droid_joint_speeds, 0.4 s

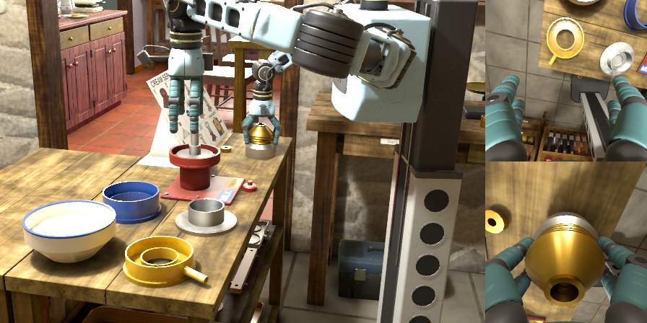R joints 72 105 -107 113 -100 57 7, 278 -491 57, 0 0 -100, -100 -5 0, 75, tips 19 -46 131, 19 45 131, -19 46 131, -19 -46 131. L joints 114 62 -100 107 104 -98 135, 447 272 329, 0 0 -100, 0 -100 0, 112, tips 19 66 131, 19 -66 131, -19 -66 131, -19 66 131. Torso joints 694. Base. Camera 342 1397 631, 0 -94 -33, -100 0 2

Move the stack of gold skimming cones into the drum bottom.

[0.00, 0.00, 0.00, 0.00, 0.00, 0.00, 0.00, 0.51, 0.000, 0.067, -0.013, 0.000, -0.109, -0.027, 0.000, -0.109, -0.027, 0.000, 0.108, -0.027, 0.00, 0.00, 0.00, 0.00, 0.00, 0.00, 0.00, 0.00, 0.000, 0.000, 0.000, 0.000, 0.000, 0.000, 0.000, 0.000, 0.000, 0.000, 0.000, 0.000, 0.000, 0.000, 0.000, 0.000]
